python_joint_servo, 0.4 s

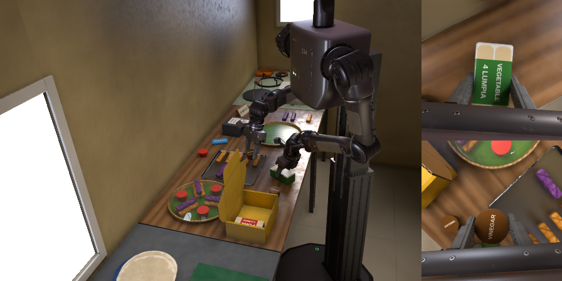R joints -43 12 -4 130 -21 -70 16, 279 -183 968, 25 7 -97, 28 -96 0, 50. L joints -14 3 -73 81 21 -49 -17, 131 -171 837, 14 -35 -93, -93 -38 0, 56. Torso joints 944. Base. Camera 736 1223 1853, -17 -86 -48, -97 24 -9
right.servo_j([-0.750, 0.210, -0.069, 2.270, -0.362, -1.218, 0.282])
right.gripper.move(0.050)
left.servo_j([-0.251, 0.055, -1.274, 1.416, 0.371, -0.861, -0.296])
left.gripper.move(0.056)
torso.move(0.944)
base.move(0.000, 0.000, 0.000)

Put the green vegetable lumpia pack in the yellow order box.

right.servo_j([-0.839, 0.088, 0.060, 2.352, -0.493, -1.218, 0.242])
right.gripper.move(0.046)
left.servo_j([-0.241, 0.112, -1.339, 1.605, 0.484, -0.993, -0.344])
left.gripper.move(0.051)
